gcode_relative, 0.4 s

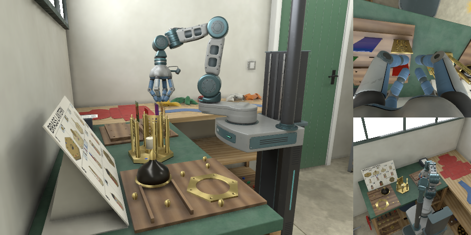R 410 -162 196, 4 17 -98, 56 82 16, 26, tips 0 -23 157, 23 0 157, 0 22 157, -22 0 157. Base. Camera 693 1013 394, -28 -93 -24, -96 30 -1

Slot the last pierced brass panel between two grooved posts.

G91 G1 X-8.9 Y-19.1 Z-14.1 A1.0 B0.6 C-5.1 S25.8
